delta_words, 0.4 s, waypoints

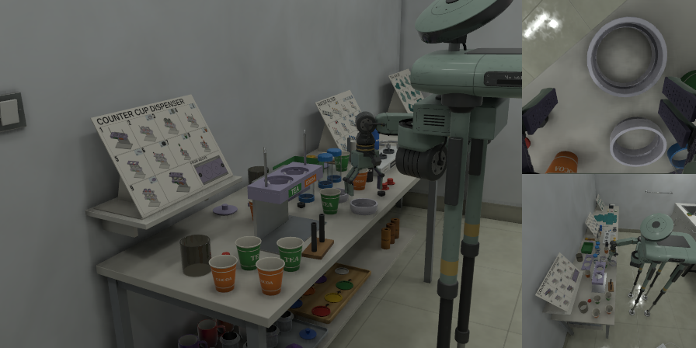R 341 620 1764, 0 100 0, -93 0 -36, 112. Base. Camera 682, -1 29 96, 100 4 0

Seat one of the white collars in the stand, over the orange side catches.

R left 8 down 5 near 32 ccw 11 B500500500
